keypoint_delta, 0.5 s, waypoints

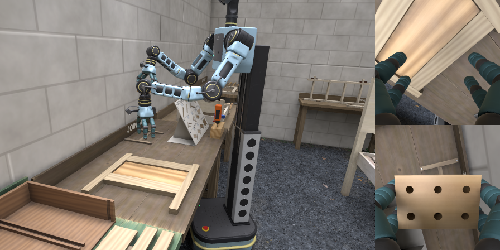R -246 251 1513, -16 94 -30, -88 0 48, 83, tips 19 -49 131, 19 50 131, -19 50 131, -19 -49 131. L -180 403 1093, 3 100 -6, -46 7 89, 79, tips 19 47 131, 19 -48 131, -19 -47 131, -19 47 131. Base. Camera 1376, 1 31 95, 100 -4 0

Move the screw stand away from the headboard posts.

R531616649535500539541500444t500542492i500439482m500439481r500559483 L498500501503500496498501504t500501499i500500500m500501500r500500500 B500500500
